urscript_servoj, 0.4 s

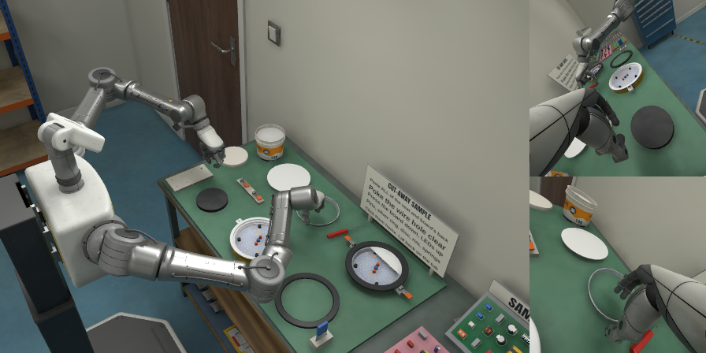R joints 60 49 -60 90 59 -51 26, 777 -189 69, 6 3 -100, 86 50 7, 60, tips 13 15 134, 26 93 136, 7 89 135, -11 44 71. L joints 75 71 -72 119 104 -48 -19, 582 173 145, 0 0 -100, -23 97 0, 7, tips 17 -34 122, 18 -68 123, 7 -47 80, -11 -43 71. Torso joints 660. Base. Camera -85 -1174 1402, 42 62 -66, 83 -56 0
servoj([1.0465, 0.8633, -1.0411, 1.5767, 1.0300, -0.8871, 0.4488]) # right
rq_move(108) # right
set_thumb([0.013, 0.015, 0.134]) # right
set_index([0.026, 0.093, 0.136]) # right
set_middle([0.007, 0.089, 0.135]) # right
set_ring([-0.011, 0.044, 0.071]) # right
servoj([1.3066, 1.2439, -1.2520, 2.0699, 1.8136, -0.8415, -0.3246]) # left
rq_move(237) # left
set_thumb([0.017, -0.034, 0.122]) # left
set_index([0.018, -0.068, 0.123]) # left
set_middle([0.007, -0.047, 0.080]) # left
set_ring([-0.011, -0.043, 0.071]) # left
set_torso([0.660])
set_base([0.000, 0.000, 0.0000])

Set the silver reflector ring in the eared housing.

servoj([1.0091, 0.8376, -1.0512, 1.5467, 0.9934, -0.8493, 0.4431]) # right
rq_move(166) # right
set_thumb([0.014, 0.023, 0.134]) # right
set_index([0.026, 0.075, 0.136]) # right
set_middle([0.007, 0.077, 0.135]) # right
rq_move(238) # left
set_index([0.018, -0.067, 0.123]) # left
set_middle([0.006, -0.047, 0.080]) # left
set_base([0.000, 0.000, 0.0002])
